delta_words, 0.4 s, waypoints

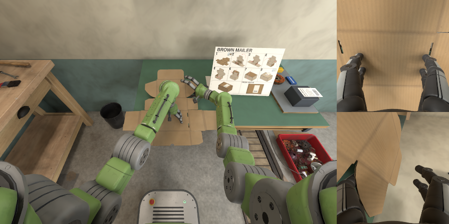R 113 612 648, -74 19 65, -27 -96 -2, 100, tips 18 -58 147, 18 58 147, -18 58 147, -18 -58 147. L 3 688 437, 0 100 0, -100 0 -1, 126, tips 19 74 147, 18 -74 147, -18 -74 147, -18 75 146. Base. Head 0 54. Camera 706, 0 81 58, 100 0 0

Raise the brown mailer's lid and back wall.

R left 7 up 42 near 33 tipaway 13 ccw 13 tipright 6 close 2t500501500i500501500m500500500r500500500 L down 6 near 1 tipaway 0t500500500i500500500m500500500r500498501 B500500500
